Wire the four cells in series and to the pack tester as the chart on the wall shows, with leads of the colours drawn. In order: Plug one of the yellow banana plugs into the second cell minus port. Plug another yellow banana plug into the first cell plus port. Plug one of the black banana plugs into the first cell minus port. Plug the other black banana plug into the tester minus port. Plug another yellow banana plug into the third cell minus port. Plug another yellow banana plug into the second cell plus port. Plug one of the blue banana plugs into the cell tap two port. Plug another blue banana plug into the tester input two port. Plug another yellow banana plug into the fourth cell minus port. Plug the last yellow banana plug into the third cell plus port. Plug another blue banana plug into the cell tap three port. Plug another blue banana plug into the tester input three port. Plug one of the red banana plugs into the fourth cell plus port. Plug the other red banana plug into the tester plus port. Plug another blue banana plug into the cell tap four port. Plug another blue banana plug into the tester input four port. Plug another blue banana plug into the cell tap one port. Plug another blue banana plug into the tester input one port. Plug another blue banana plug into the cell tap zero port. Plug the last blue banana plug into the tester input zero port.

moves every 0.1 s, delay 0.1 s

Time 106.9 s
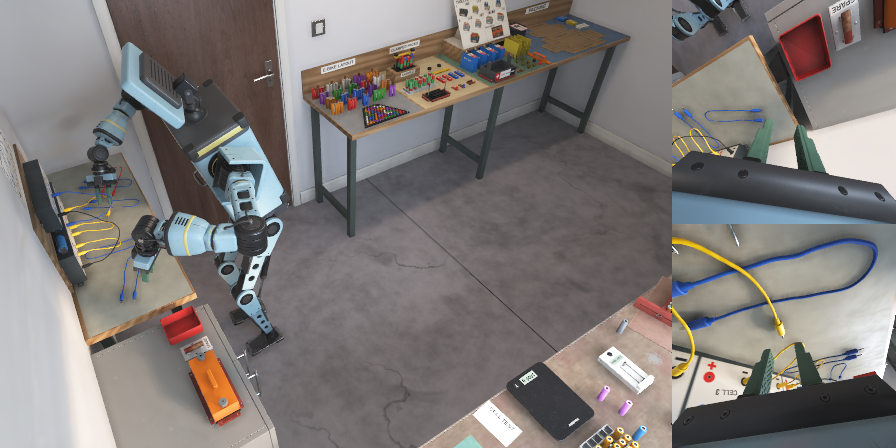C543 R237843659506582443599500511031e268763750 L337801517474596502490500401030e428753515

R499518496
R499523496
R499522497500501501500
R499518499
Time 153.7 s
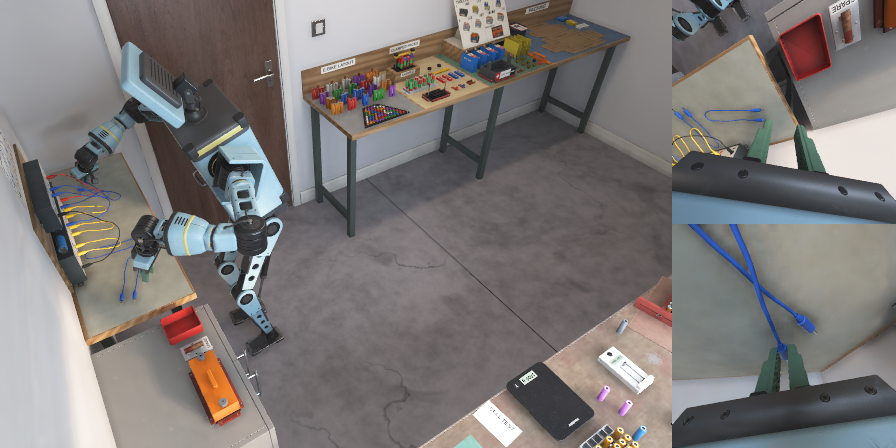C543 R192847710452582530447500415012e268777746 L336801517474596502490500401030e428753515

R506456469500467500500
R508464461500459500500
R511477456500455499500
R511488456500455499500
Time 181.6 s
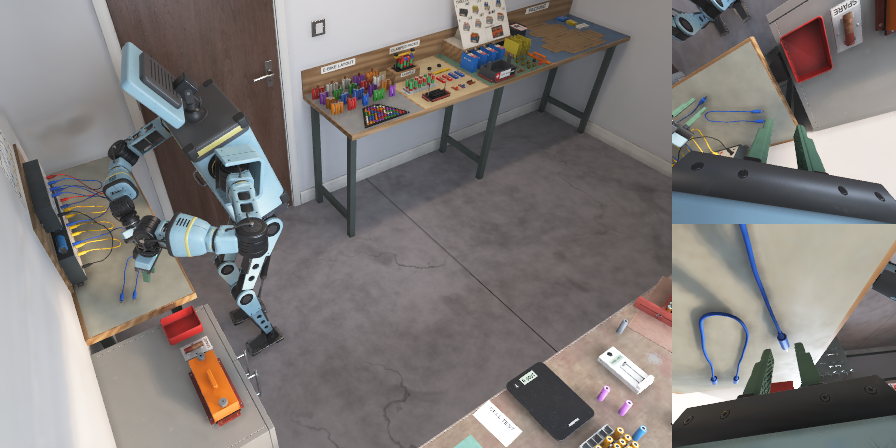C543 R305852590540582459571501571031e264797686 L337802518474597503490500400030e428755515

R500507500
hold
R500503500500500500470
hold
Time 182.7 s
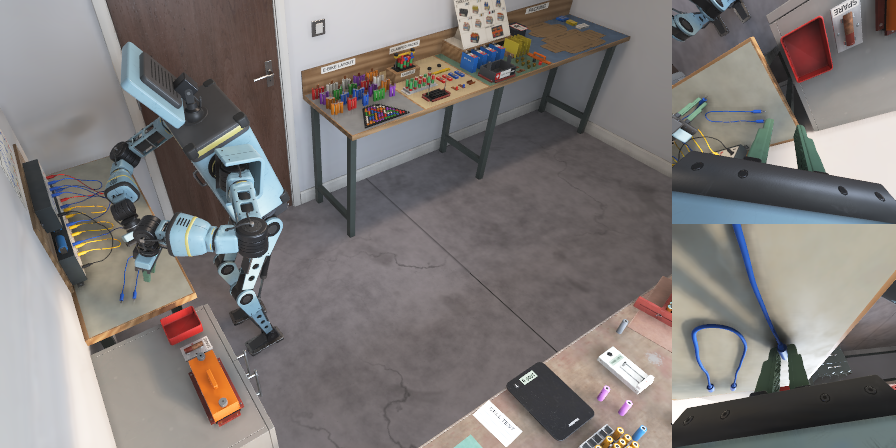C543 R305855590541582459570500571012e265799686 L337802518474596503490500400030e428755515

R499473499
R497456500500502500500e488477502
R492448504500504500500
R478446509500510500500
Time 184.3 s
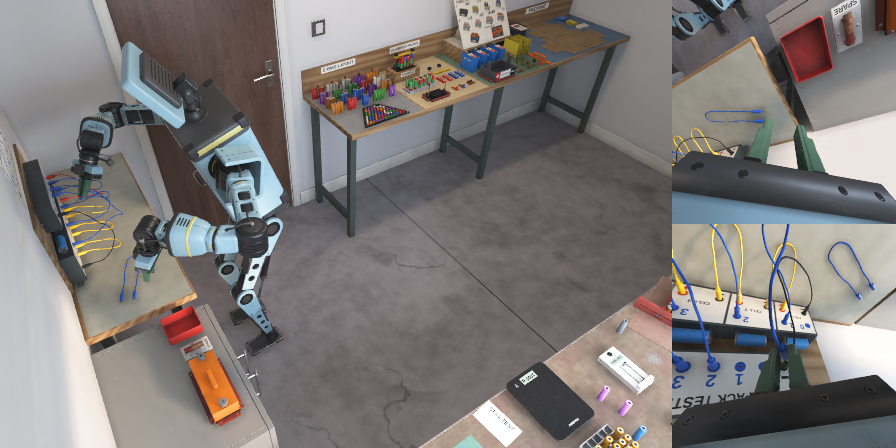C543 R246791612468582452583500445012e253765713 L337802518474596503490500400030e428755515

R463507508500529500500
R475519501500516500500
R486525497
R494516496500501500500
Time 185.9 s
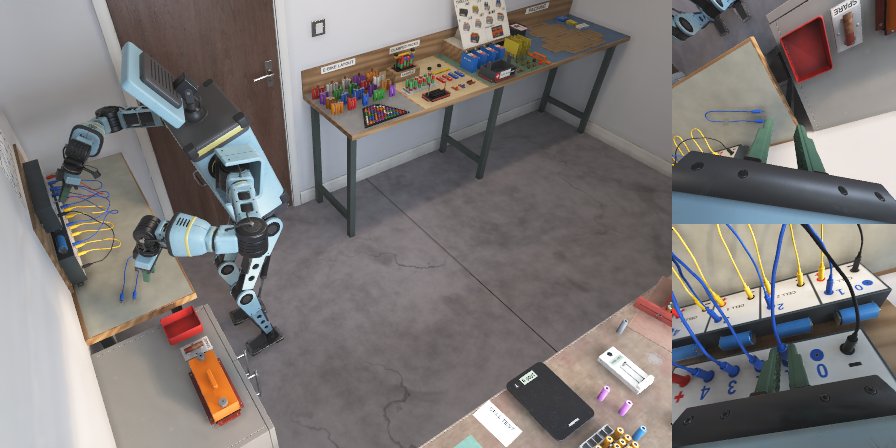C543 R226798614451582471552500414012e253766705 L337802518474596503490500400030e428755515

R491500494
R488500492
R486500491499500501500
R486500492
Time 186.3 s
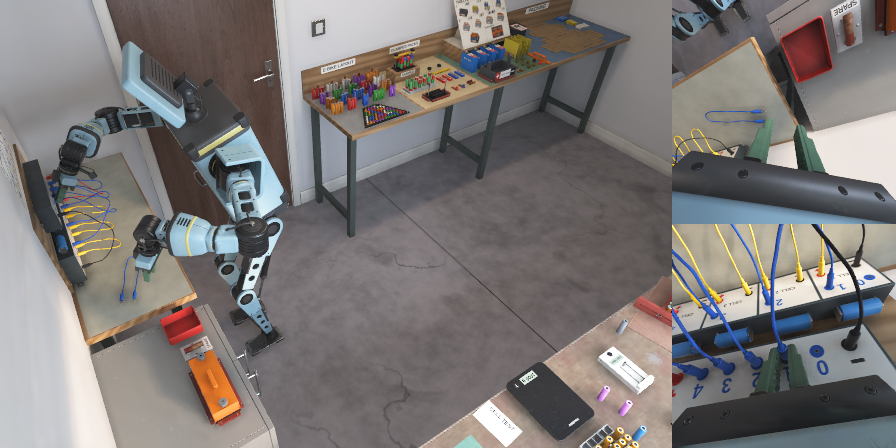C543 R224798612452583471552500415012e253766703 L337801518474596502490500400030e428755515

R488500493 L498501499
R490500495
R495500497499500502500
R499500500499500501500
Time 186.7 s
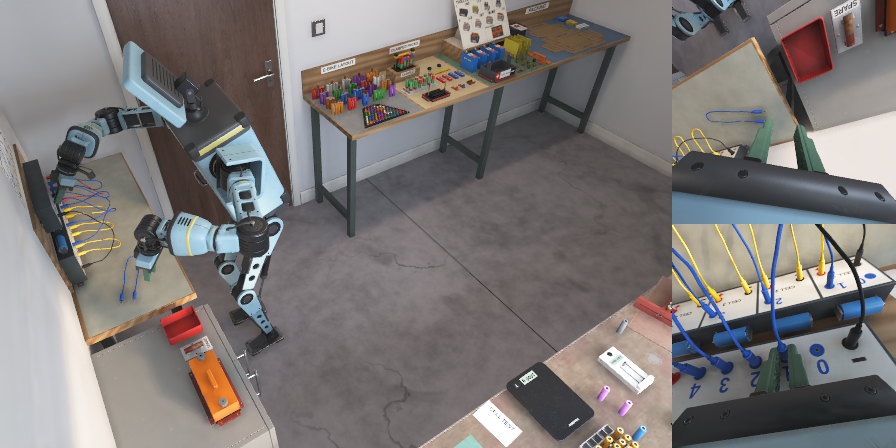C543 R223798611452583471552500415012e253766702 L338801519474596502490500400030e428755515

R500500500
R500500500
hold
hold
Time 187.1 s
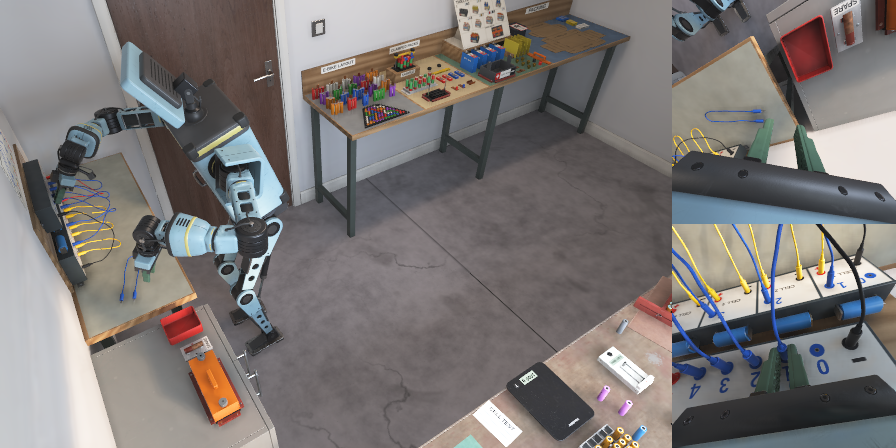C543 R223798611452583471552500415012e253766703 L337802518474596503490500400030e428755515

R500500500500500500511
hold
hold
hold
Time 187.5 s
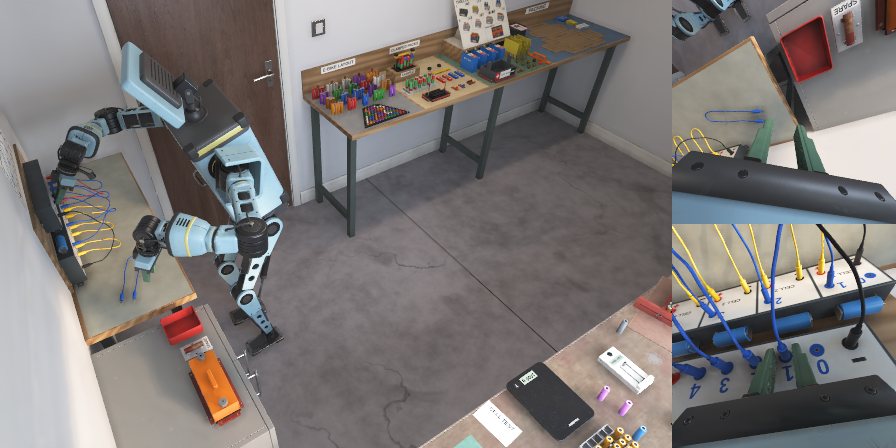C543 R223798611452583471552500415023e253766703 L337802518474596503490500400030e428755515

R501498501
R508490503e499492503
R517483504500498500500
R530489493500492500500
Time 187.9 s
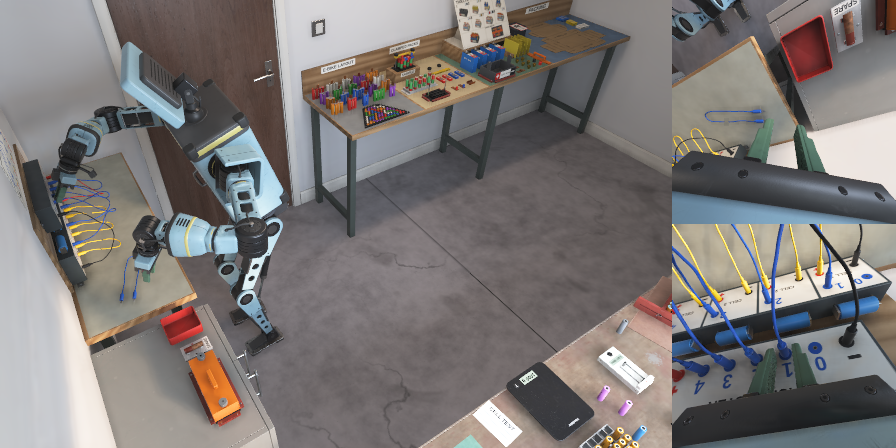C543 R225795612452583471552500415023e253765704 L337802518474597503490500400030e428755515

R541500478500485500507
R548510466500480500500
R550515461500477500500e502507476
R550518459500476500500e503508473
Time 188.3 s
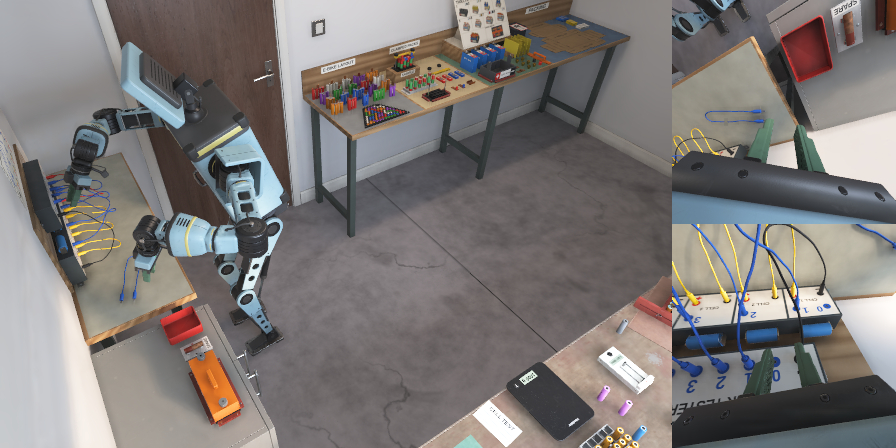C543 R243796602460582460571500429030e253765700 L337802518474596503490500400030e428755515

R547519460500477500500e504510471
R545524458500477500500e506514469
R541526457499478500500e508515468
R538528456499478500500e511516467
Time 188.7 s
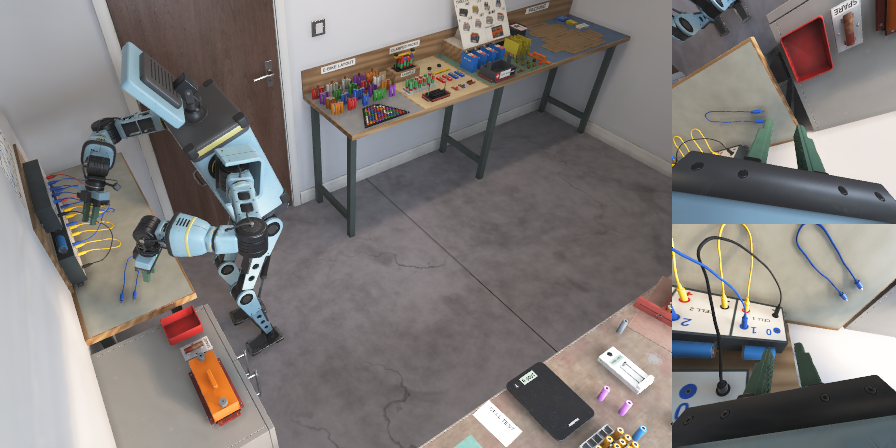C543 R265806581477582448592501461030e255771683 L337802518474596503490500400030e428755515

R535532456500478499500e513517466
R532533456500478499500e516516465
R529536456500479500500e519517464
R528537455499480500500e523517463
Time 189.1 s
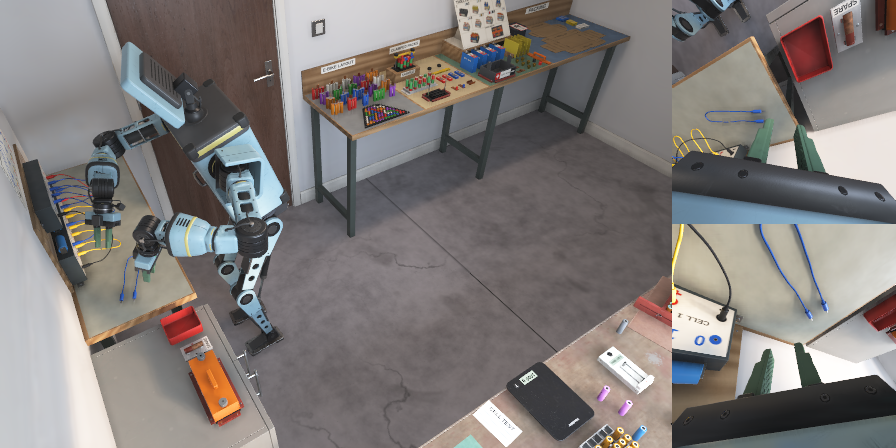C543 R279821562496583444600500493030e262778668 L337802518474597502490500400030e428755515

R526538457499480500500
R523536462499483500500
R518535468500486500500
R511531478500492500500
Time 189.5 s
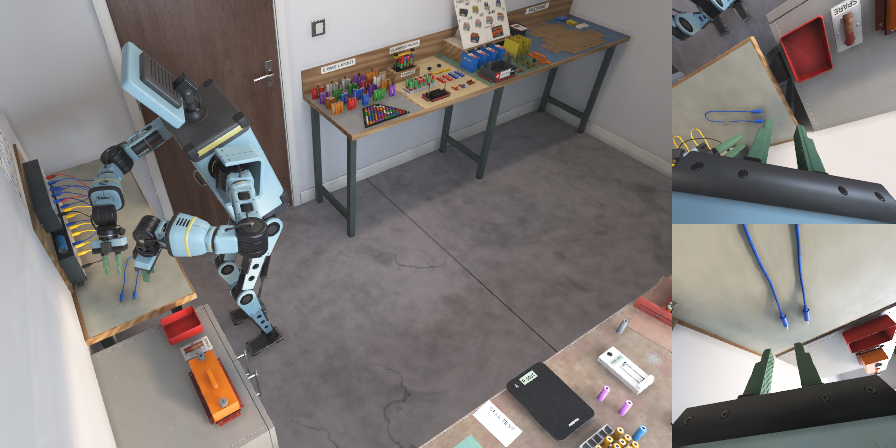C543 R288835547509582444599500516030e271783656 L337802518474597503490500400030e428755515

R504526488
R500516495
R499506499
hold
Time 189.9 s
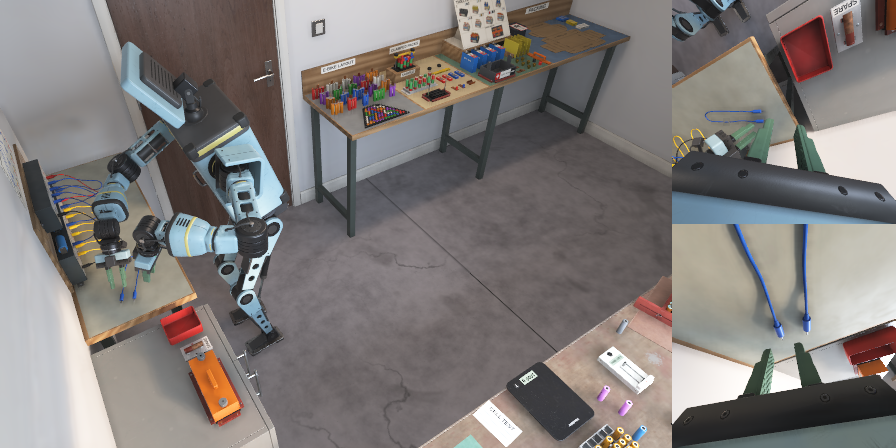C543 R290844542511582444598500521030e279788649 L337802518474597503490500400030e428755515

hold
hold
R499508497
R498517494
R499522493500501500500
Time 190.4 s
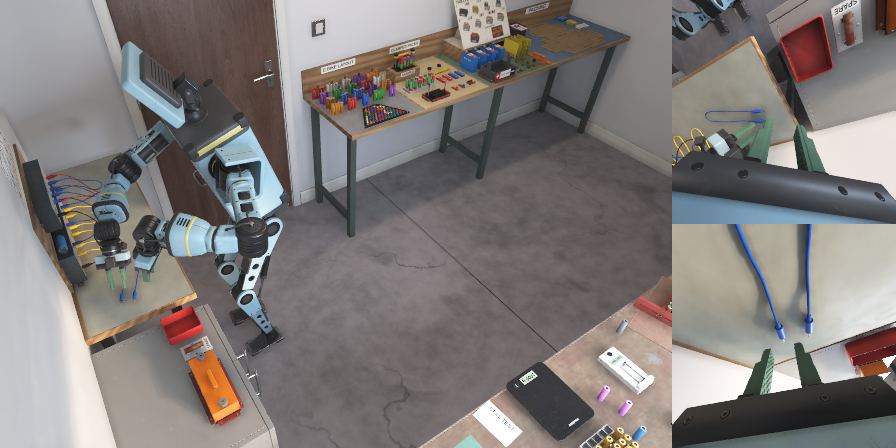C543 R290846542511582444598500520030e279789649 L337802518474596503490500400030e428755515

R499521495
R500518498
R499513500
R500507500
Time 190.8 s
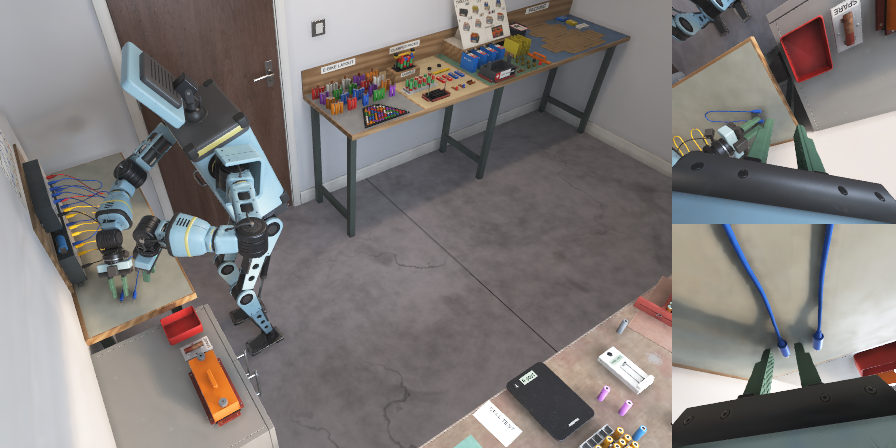C543 R290855540511582444598500520030e285793646 L337802518474596503490500400030e428755515

hold
hold
R500501500500500500470
hold
hold
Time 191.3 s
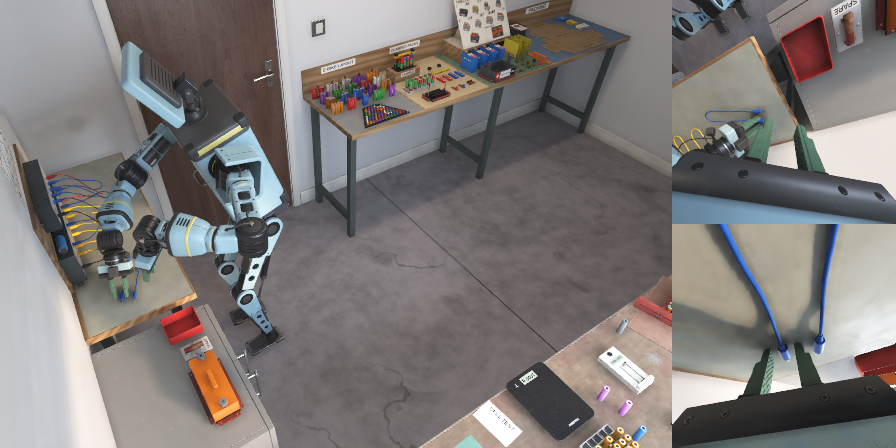C543 R290855540511582444598500520019e285794646 L337802518474596503490500400030e428755515

hold
hold
hold
R499488499e493492501
R499474500500501500500e487485503
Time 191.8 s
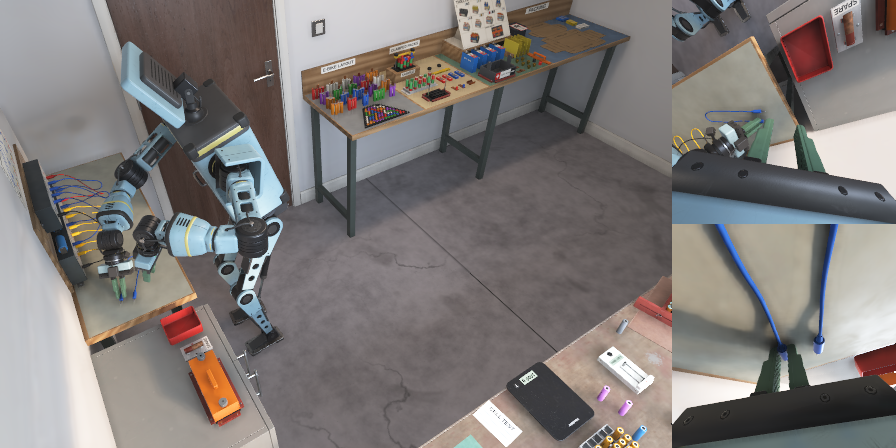C543 R290855540511582444598500520012e285794646 L337802518474596503490500400030e428755515

R497459504500504500500
R493453510500509500500
R484454521500519500500e475489523
R476458532500529500500e474494529
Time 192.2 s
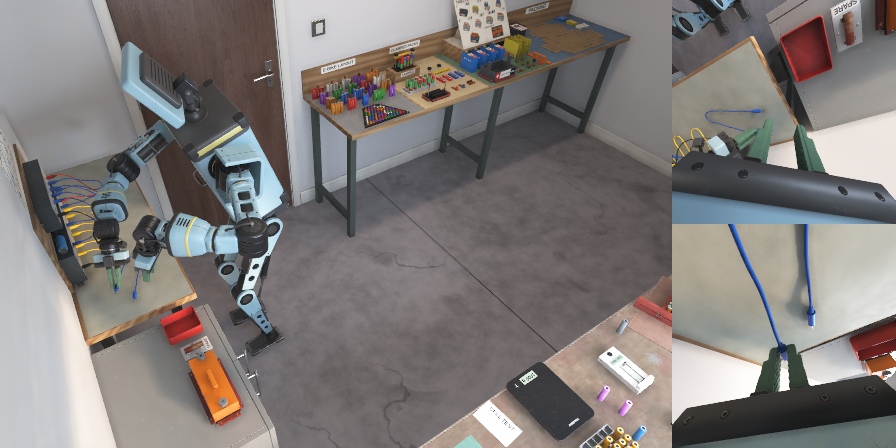C543 R288840542507582443599501513011e277786649 L337802518474596503490500400030e428755515

R469465541500537500500
R466473545500541500500
R465488548500543500500
R465502549500544500500
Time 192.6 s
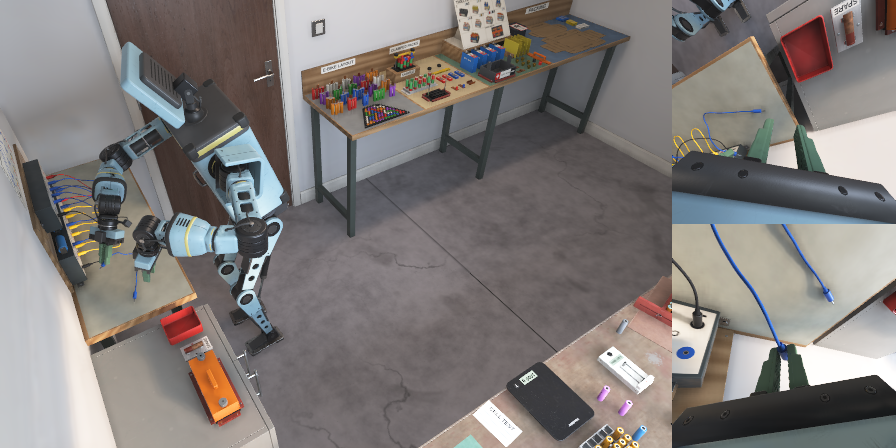C543 R277825558479582446593500464011e267784661 L337802518474596503490500400030e428755515

R464512543500540500500e496509514
R464516533501533500500
R468516515501521500500
R475513497
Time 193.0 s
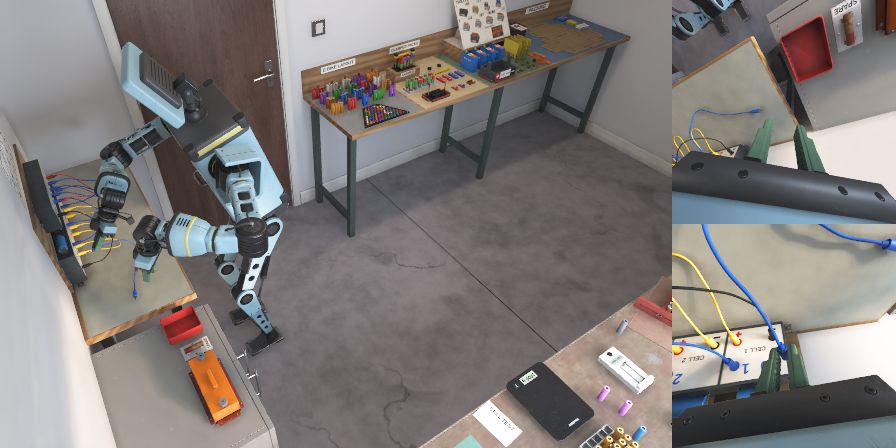C543 R260828577452582468555500417011e265788668 L337802518474596503490500400030e428755515

R486507492
R495503497500500500500
hold
hold
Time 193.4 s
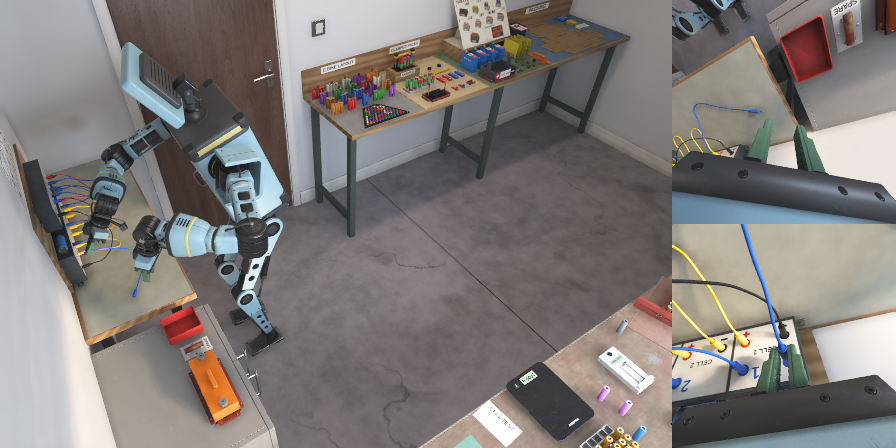C543 R254831575451582470553500415011e266788667 L337802518474596503490500400030e428755515

R498501497
R495502495500499500500
R494502495
R496501497
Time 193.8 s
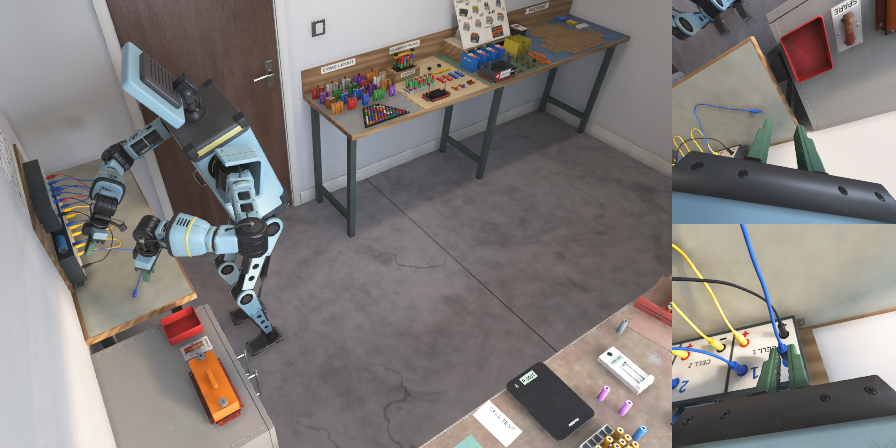C543 R253831574451582470553500415011e266788666 L337802518474596503490500400030e428755515

R497501498
R498501499
R497501498
R495500497
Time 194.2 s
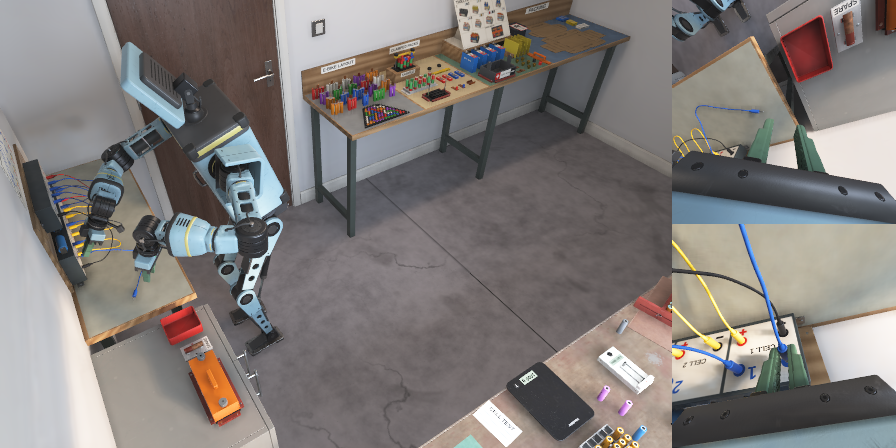C543 R252832573451582469553500415011e267788666 L337802518474596503490500400030e428755515

R491500494499500501500
R487500492
R486500491
R485499491499500502500
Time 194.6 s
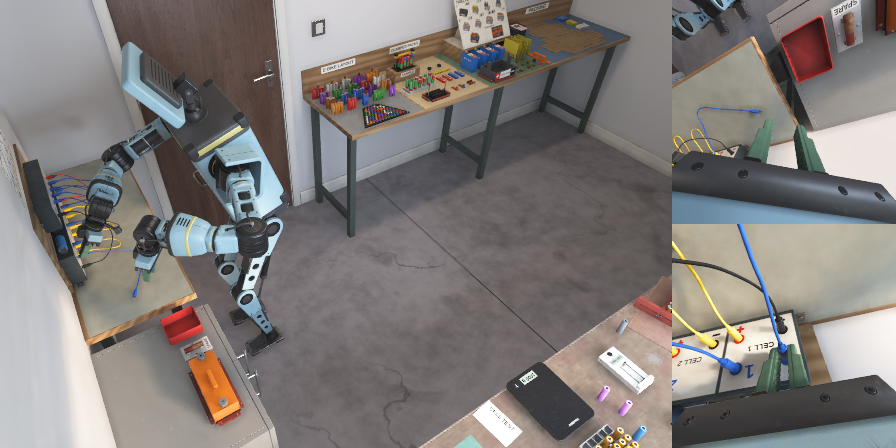C543 R249832572451582469553500415012e267788665 L337802518474596503490500400030e428755515

R487499492
hold
R495499497498500502500e498497502
R500499500499500501500
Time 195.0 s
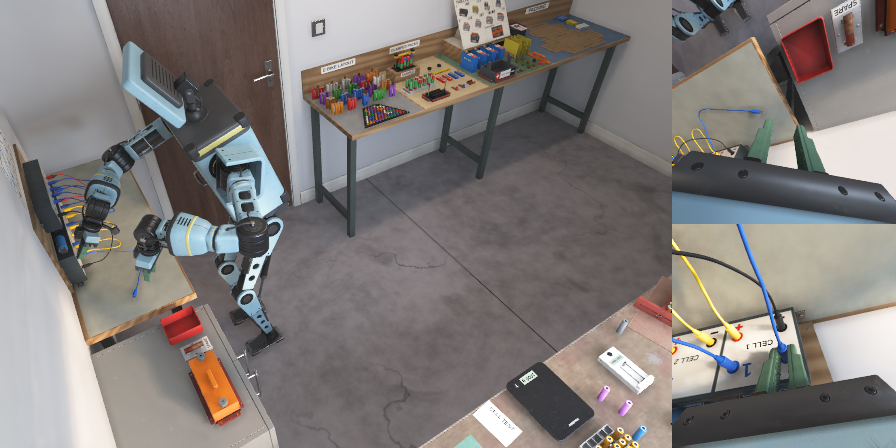C543 R248832571451582470553501415011e268788663 L338801519474596502490500400030e428755515

R501500500
R501500500
hold
hold
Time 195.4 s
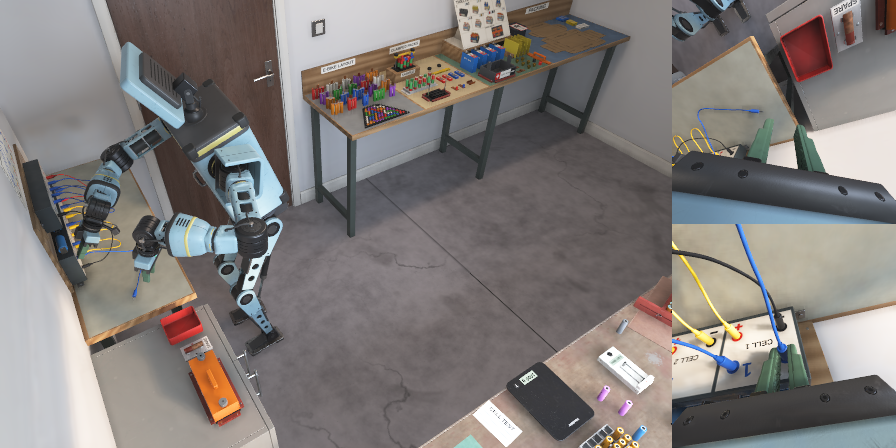C543 R248832571451582470553500415011e267787664 L337802518474596503490500400030e428755515

R501500500500499500512
hold
hold
hold
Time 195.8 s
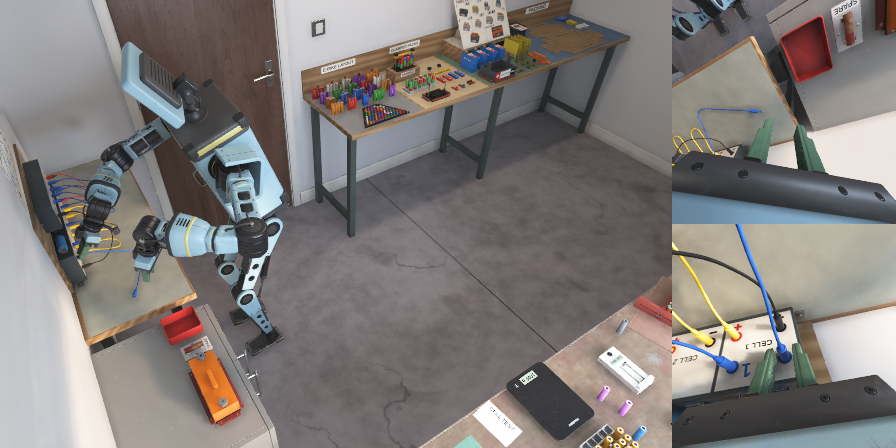C543 R248832571451581469553500415023e267787664 L337802518474596503490500400030e428755515

R501498501
R508490504
R518483505500497500500
R534487495500485500500
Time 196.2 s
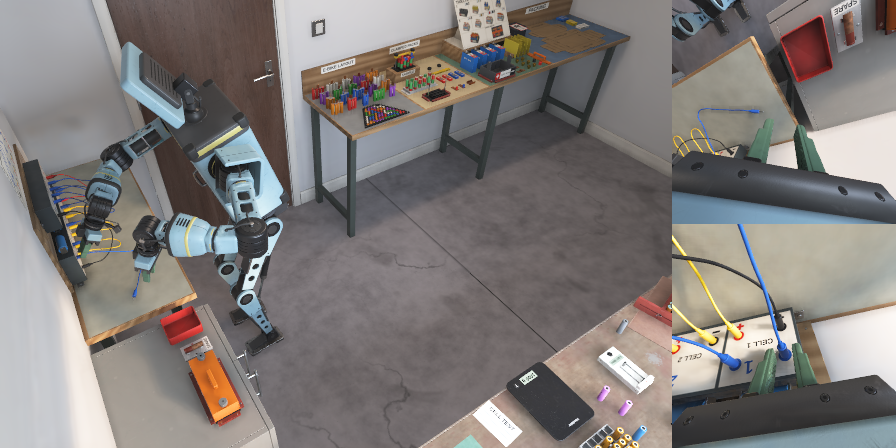C543 R251829572451581469554500416023e267787665 L337802518474596503490500400030e428755515

R548497482500474499507e501499498
R558506473500466499500e504501492
R561510468500462500500e508502488
R563515467500460500500e511504484
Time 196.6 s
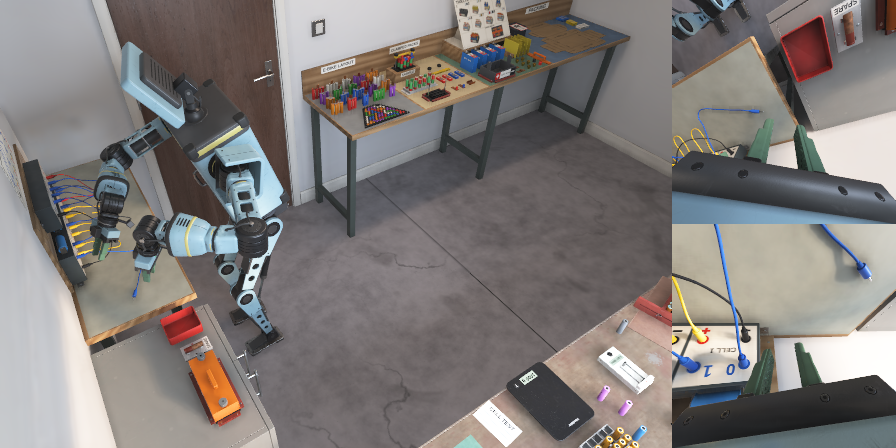C543 R272829564467582452583500444030e267786664 L337802518474597503490500400030e428755515

R561515468500460500500
R555518471501465499500
R546520474500471499500
R528523481500482500500
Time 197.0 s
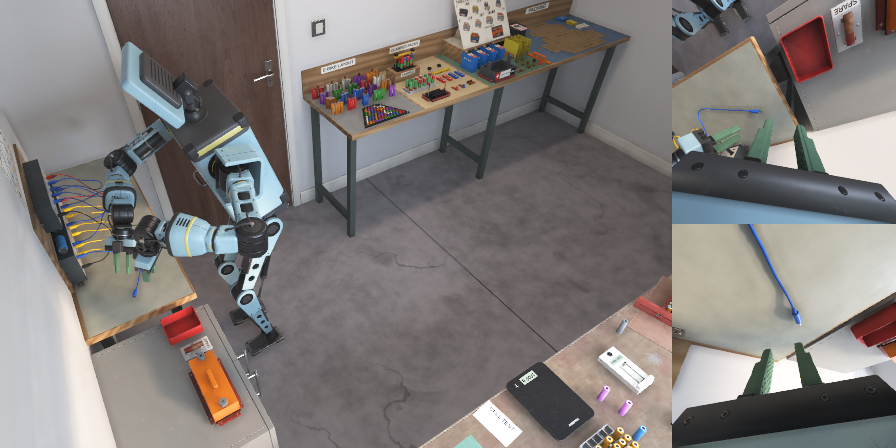C543 R296836550497582443600500495030e273788656 L337802518474597503490500400030e428755515

R511525489500492500500
R502516495
hold
R500500500
